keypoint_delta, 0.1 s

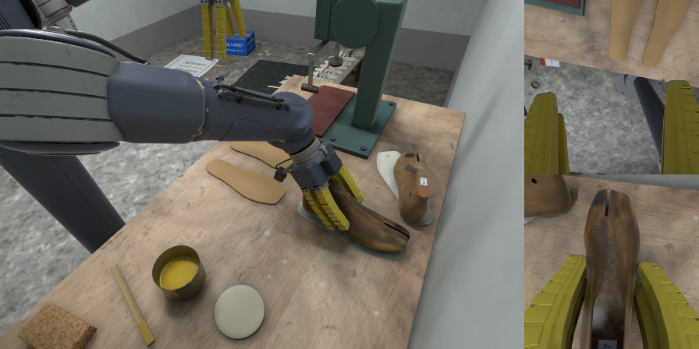R 146 486 352, 51 79 -33, -55 1 -84, 55. L -98 250 669, 0 100 0, -26 0 -96, 110. Camera 532, -5 71 70, 100 6 0

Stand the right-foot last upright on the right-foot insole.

R499511499514500523488500480 L500500500
